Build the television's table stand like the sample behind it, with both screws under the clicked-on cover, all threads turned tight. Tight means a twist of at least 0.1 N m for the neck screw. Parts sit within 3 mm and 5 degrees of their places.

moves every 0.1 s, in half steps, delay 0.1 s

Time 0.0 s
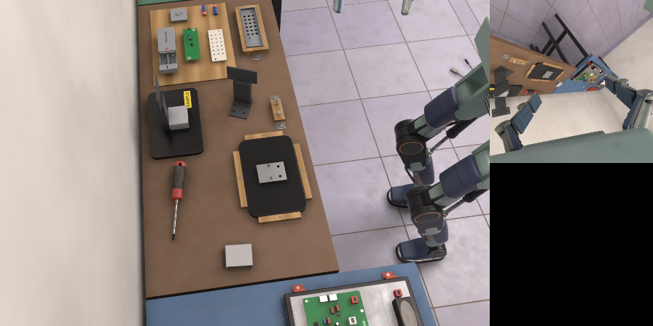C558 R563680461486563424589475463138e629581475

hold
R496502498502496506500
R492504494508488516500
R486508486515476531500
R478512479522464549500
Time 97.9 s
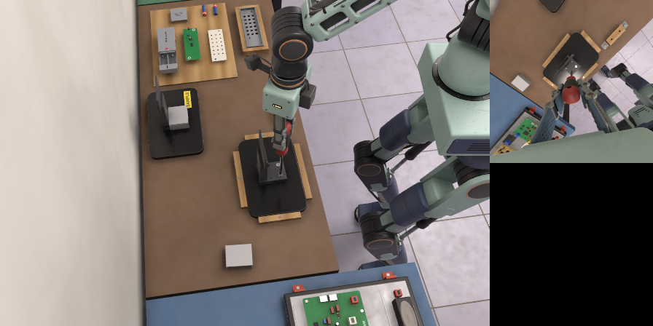C558 R513704396500600500551500586031e586585400

R500504500501616502500
R500504500501616502500
R501504502501616502500
R501504502501616502500e509522454
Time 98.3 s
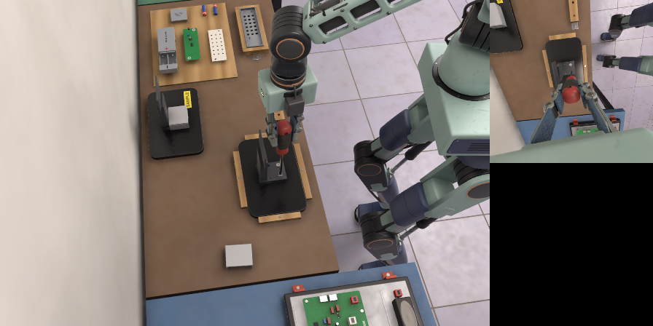C558 R513704396500600500599500517031e588588393

R501504502501614502500
R500504500503616500500
R501504502502614499500
R501502502503606500500e508534450
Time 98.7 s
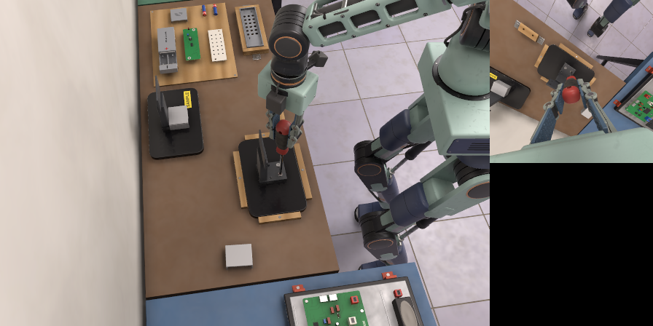C558 R513704396500600499578499437031e589592384

R503496500503568500500
R502490499503516500500
R500490500502458499500
R497496500499412498500
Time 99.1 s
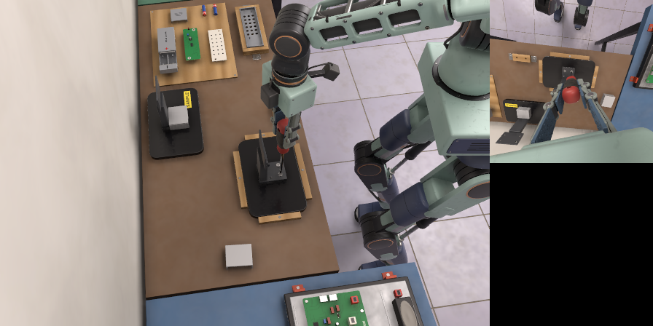C558 R514702396500600500552500415031e591596378

R497500500499390498500
R499498498499386498500e494476543
R500498497498388501500
R500498497498388501500
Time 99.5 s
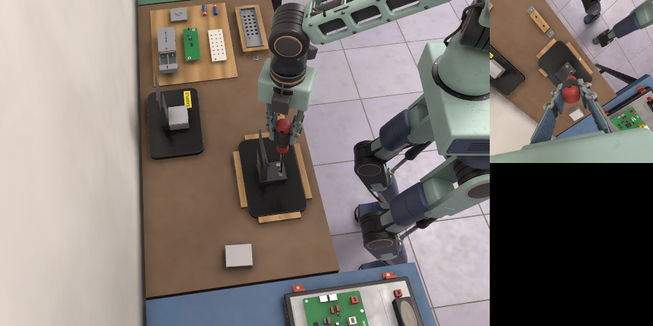C558 R513702396500600500598500480031e589590386

R500498500499388498500
R500500500499388498500
R499500498500386500500e493488529
R502500499500388500500
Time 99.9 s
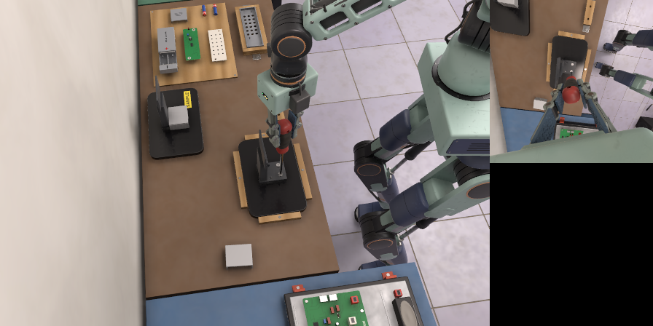C558 R513702396500600500573500569031e588585397

R502500499500388500500
R500500500499388498500
R502498499499388498500
R502498499500386500500
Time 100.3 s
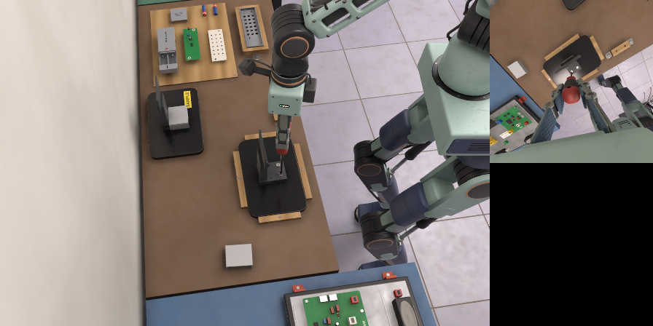C558 R514702395500600500506500600031e586584402

R501498502500388500500e497494518
R501500502499388498500
R503500500499388498500
R501500502500388500500
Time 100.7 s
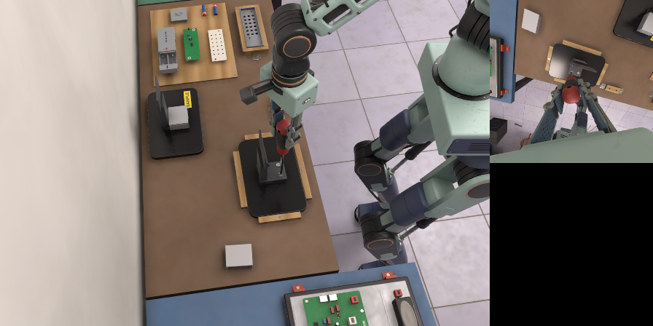C558 R514702395500600500429500570031e585582407

R501500502500388500500
R500500500500388500500
R498500501500386500500
R500500503500394500500e497500513
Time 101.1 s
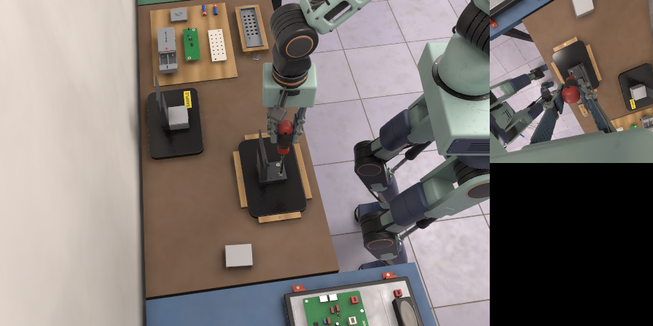C558 R514702396500600500400500492031e584582413

R500506500500434500500
R502512499
hold
R501504502500500500500
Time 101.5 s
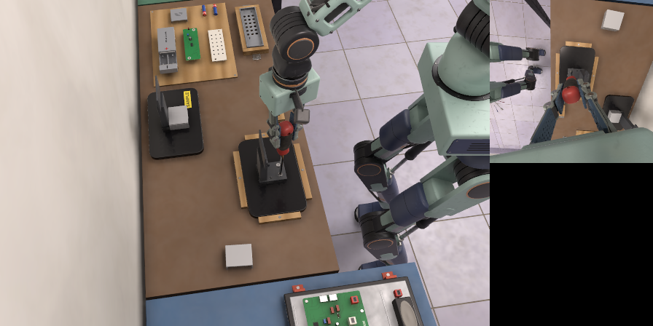C558 R514704396500600500411500454031e583582414

hold
hold
R499502498502548499500
R499504498500596500500
